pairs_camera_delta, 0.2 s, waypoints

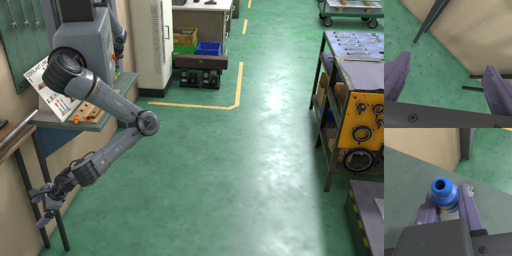R -502 -433 2326, -31 18 93, 91 -24 34, 27. L -565 310 1339, -66 63 40, -36 -74 58, 94. Base. Camera 1791, -1 -85 -53

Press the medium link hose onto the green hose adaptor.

R: position x=+4 y=+3 z=+21 rotation rx=+0.9 ry=+2.5 rz=+2.2 grip=-26 | L: position x=+0 y=+0 z=+0 | base forward=+0 left=+0 turn_left=+0.0
